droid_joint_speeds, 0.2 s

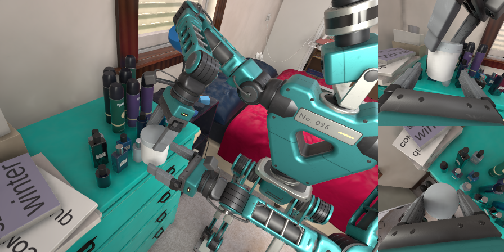R joints -7 117 20 131 -88 78 85, 380 -350 1020, 36 -25 -90, -57 -82 0, 78. L joints 50 -7 -74 82 80 -13 147, 376 -317 956, 9 -100 0, -100 -9 0, 94. Torso joints 135. Camera 705 -89 1385, -70 -37 -61, -57 81 17

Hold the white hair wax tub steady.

[0.00, 0.00, 0.00, 0.00, 0.00, 0.00, 0.00, 0.32, 0.04, -0.40, 0.00, -0.52, 0.47, 0.04, -0.55, 0.00, 0.000]
